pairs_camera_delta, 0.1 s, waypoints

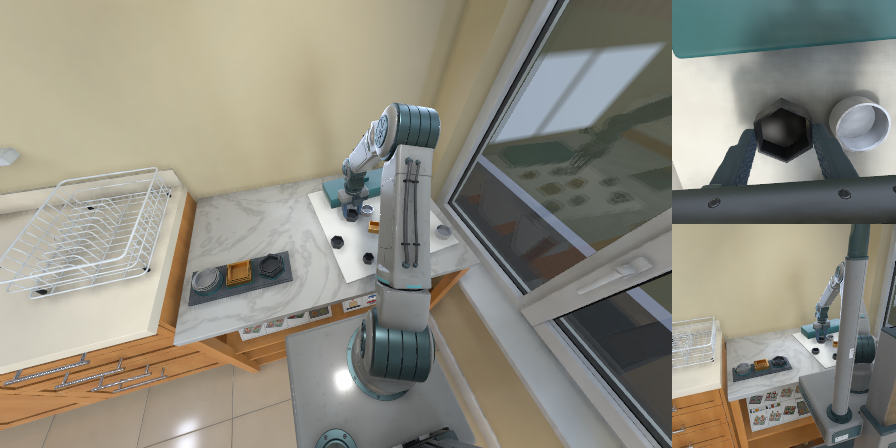R 66 -50 934, 1 63 78, 93 -28 22, 53. Base. Head -15 51. Camera 735, 0 -64 -77

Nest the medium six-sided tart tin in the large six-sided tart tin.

position x=-2 y=-14 z=-20 rotation rx=+0.1 ry=+0.0 rz=+0.0 grip=-6 | base forward=+0 left=+0 turn_left=+0.0 | head pan=+0.9 tilt=-0.4
